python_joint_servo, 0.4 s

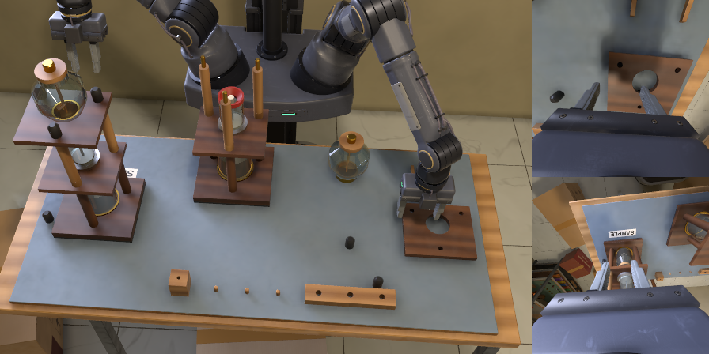R joints -66 -40 -46 105 -52 95 14, 315 -399 319, 26 0 -97, 0 100 0, 38. L joints -12 46 -50 87 20 52 -36, 497 377 79, 0 0 -100, 0 100 0, 73. Torso joints 505. Base. Camera 1317 86 1280, -60 -5 -80, -7 100 0
right.servo_j([-1.149, -0.693, -0.797, 1.841, -0.902, 1.653, 0.253])
right.gripper.move(0.038)
left.servo_j([-0.217, 0.798, -0.879, 1.520, 0.351, 0.903, -0.632])
left.gripper.move(0.073)
torso.move(0.505)
base.move(0.000, 0.000, 0.000)

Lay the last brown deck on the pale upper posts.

left.servo_j([-0.164, 0.854, -0.829, 1.540, 0.381, 0.817, -0.653])
